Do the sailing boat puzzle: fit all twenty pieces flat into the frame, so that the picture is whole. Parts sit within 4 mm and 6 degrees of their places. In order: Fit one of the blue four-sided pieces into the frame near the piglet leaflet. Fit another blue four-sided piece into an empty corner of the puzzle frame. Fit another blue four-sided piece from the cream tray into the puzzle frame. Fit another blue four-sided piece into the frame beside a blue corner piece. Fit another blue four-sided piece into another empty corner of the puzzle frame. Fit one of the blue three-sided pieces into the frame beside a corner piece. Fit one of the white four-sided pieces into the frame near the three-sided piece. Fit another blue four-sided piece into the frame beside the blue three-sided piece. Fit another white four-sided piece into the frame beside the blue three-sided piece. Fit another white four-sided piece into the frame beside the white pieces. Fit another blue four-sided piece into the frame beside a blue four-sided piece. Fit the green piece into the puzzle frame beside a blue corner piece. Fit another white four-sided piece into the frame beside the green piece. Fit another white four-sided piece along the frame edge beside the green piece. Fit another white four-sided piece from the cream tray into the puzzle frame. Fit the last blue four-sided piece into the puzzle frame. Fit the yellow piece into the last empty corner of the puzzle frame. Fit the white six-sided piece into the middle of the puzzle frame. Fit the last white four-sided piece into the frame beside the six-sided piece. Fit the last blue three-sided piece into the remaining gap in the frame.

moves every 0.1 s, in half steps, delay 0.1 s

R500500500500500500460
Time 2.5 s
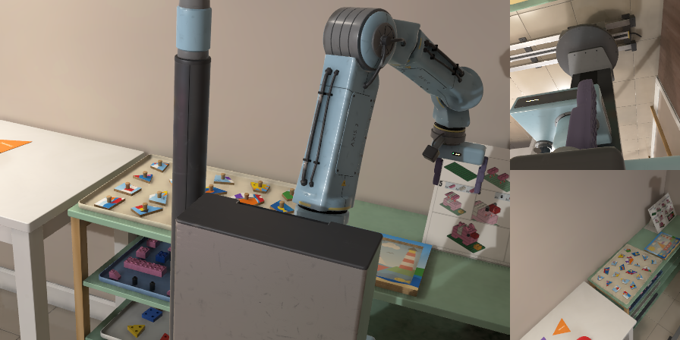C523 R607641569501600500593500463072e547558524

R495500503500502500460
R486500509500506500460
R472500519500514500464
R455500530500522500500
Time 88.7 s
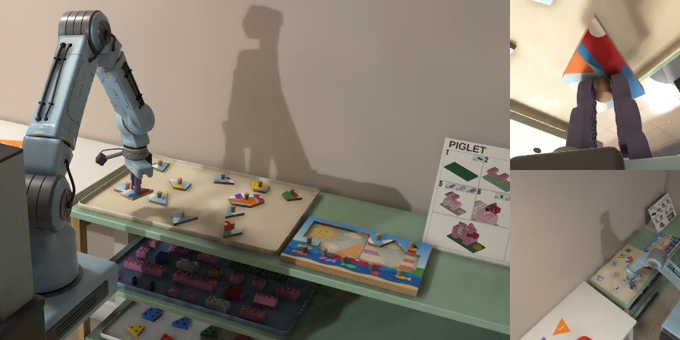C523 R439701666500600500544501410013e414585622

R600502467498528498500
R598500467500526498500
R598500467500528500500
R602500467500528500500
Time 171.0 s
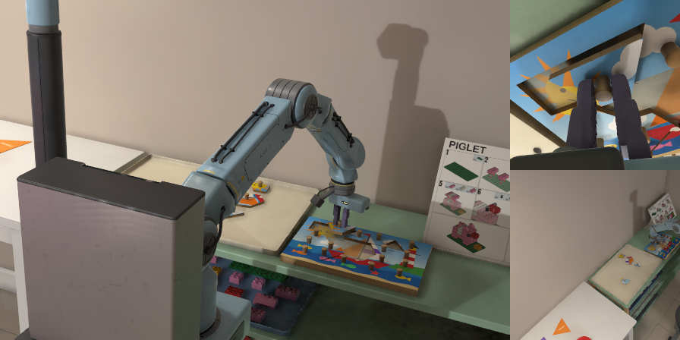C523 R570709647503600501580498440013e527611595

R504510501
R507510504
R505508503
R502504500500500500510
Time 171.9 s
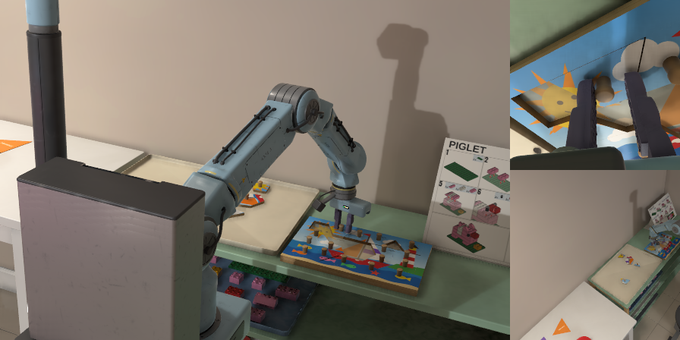C523 R572712647503600501580498440023e528613596

R498494502
R498488502
R498480502
R495472503500504502500
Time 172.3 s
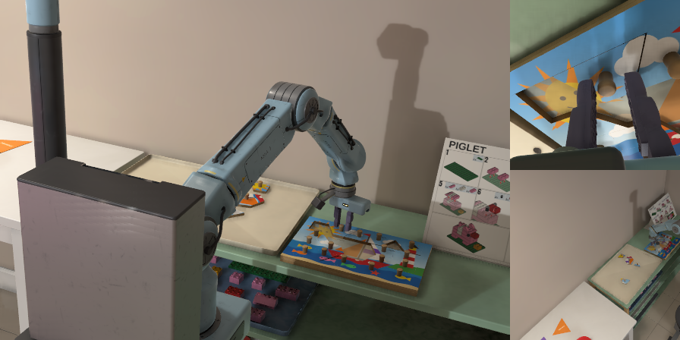C523 R571709648503600501580498440023e527611596

R489470504498512502500
R476476507495524503500
R463484513493536507500
R449492522492548511500
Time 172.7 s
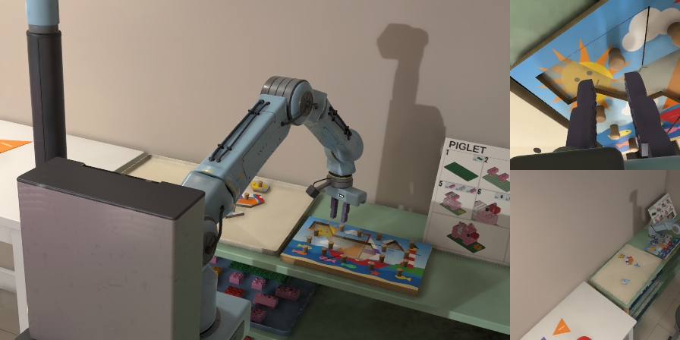C523 R566704649500600498568498427023e523609597

R435498532491558513500
R429500541493564513500
R425500546493566515500
R424500552495566515500
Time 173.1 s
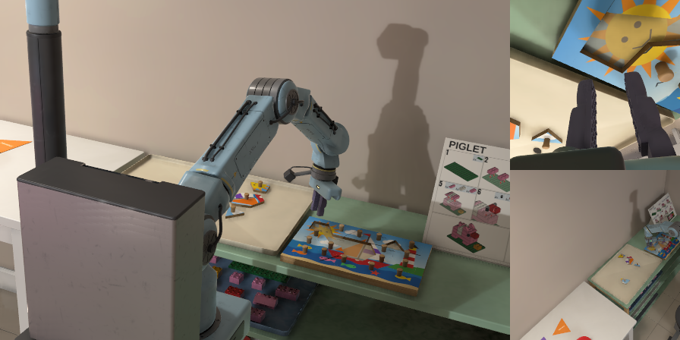C523 R551703658487599496527499404023e515613603

R425500560497564516500
R427500569501564516500
R432500574503564515500
R437500579503564515500
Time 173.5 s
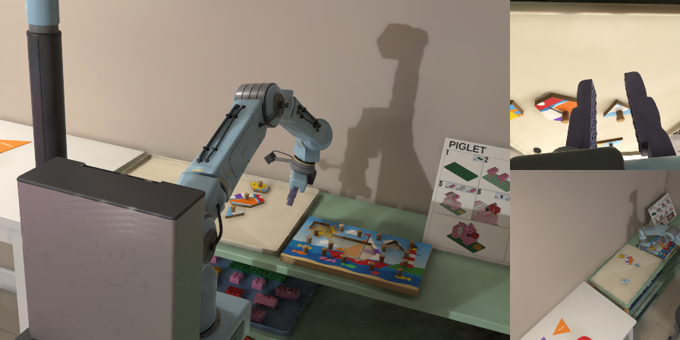C523 R535703673476597505478500402023e508618609

R444500587505566515500
R451500590507566514500
R459500592510566512500
R469500594512566511500
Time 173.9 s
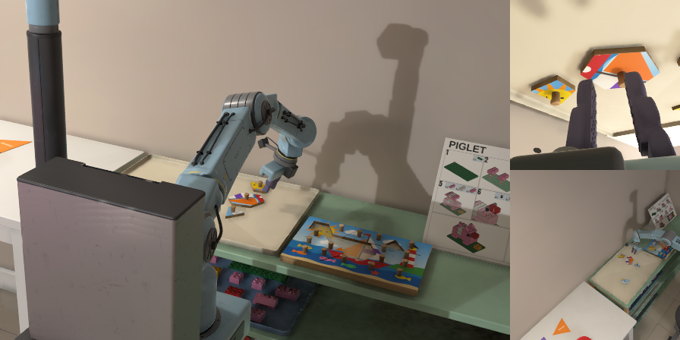C523 R522703695473593526429499430023e502626614

R477500593515564509500
R487500585513558507500
R495500575511552504500
R500504559512542502500
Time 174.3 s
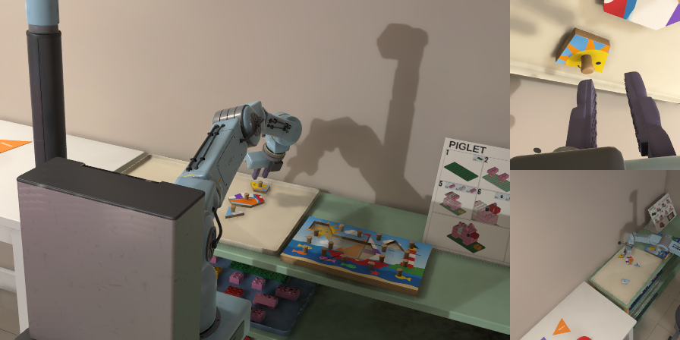C523 R519703712482589542408499462023e497637618

R502508539510530500500
R505510524506518499500
R504512511502508500500
R504508503
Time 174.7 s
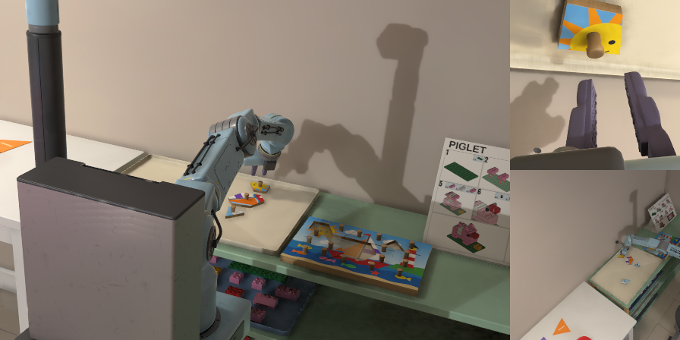C523 R519705717488587548403499476023e496643619

hold
hold
hold
R503510496
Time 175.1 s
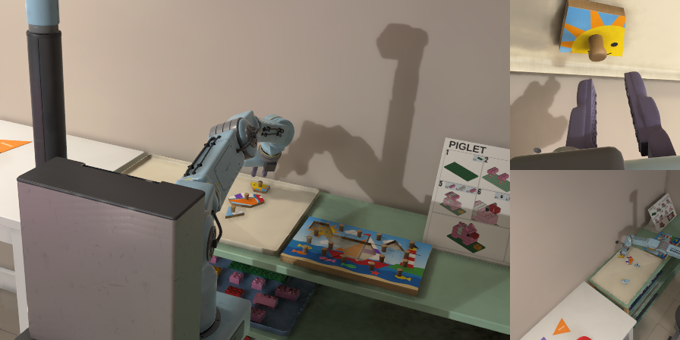C523 R520705717488587548403500476023e496643619

R504520493
R504528493
R501528496
R500522498
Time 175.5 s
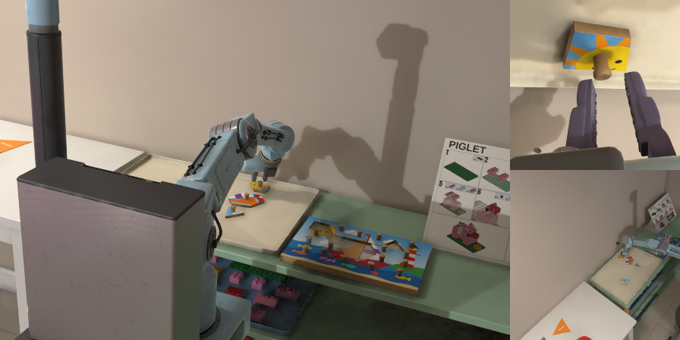C523 R520711716488587548403500476023e496644619

R500512500500500498487
hold
R500502500
hold
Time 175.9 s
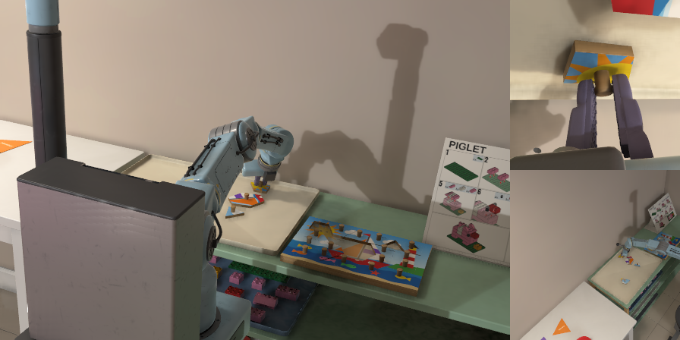C523 R520712716489587549403501476013e496645619

R500498500
R500488500500500500496
R500476500
R500462500500498500500
R496454497500494500500
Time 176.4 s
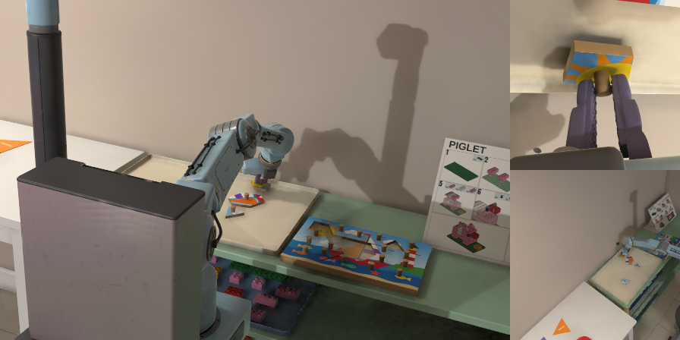C523 R520709716489587549403501476013e496642619

R491458492500486502500
R486470487500474502500
R482486478500460500500
R476494467500448500500
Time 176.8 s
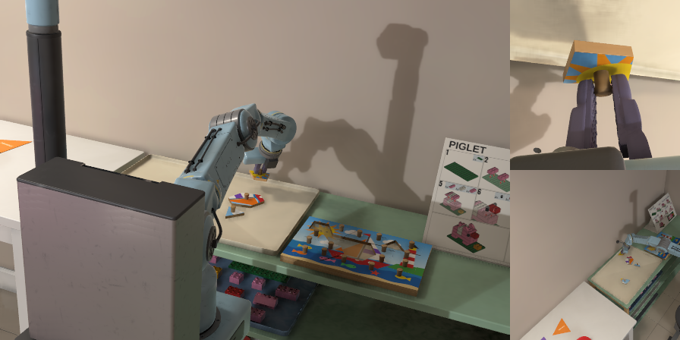C523 R518701714481587546408500462013e497636617

R472498456500438502500
R474500446500430502500
R480500437500426500500
R487498432500428500500
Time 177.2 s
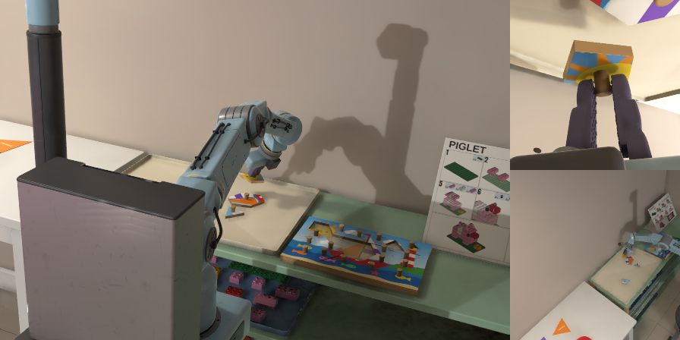C523 R512701703462587532436500423013e502632615

R496500426498426502500
R505502425498428502500
R513502423498426500500
R520498420498428500500
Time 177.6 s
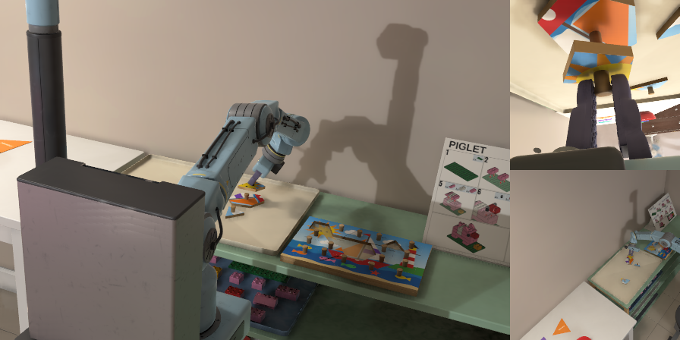C523 R512701687451587507487500401013e507630613

R530500420500428500500
R540500422500428500500
R549500426498426500500
R555502431498426500500
